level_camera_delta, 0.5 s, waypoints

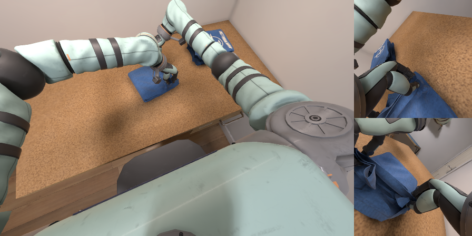R -84 456 459, -12 99 -7, -85 -14 -50, 1, tips 14 34 103, 18 47 105, 6 48 104. L -9 458 340, -12 99 -6, -86 -14 -49, 0, tips 14 -37 102, 18 -50 105, 4 -49 104. Base. Camera 1302, 6 94 34, 100 -6 0

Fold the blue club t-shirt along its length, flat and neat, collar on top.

R505518503500500500499t504534479i499477487m498490494 L505518503500500500500t503471481i498523488m500509496 B500500500
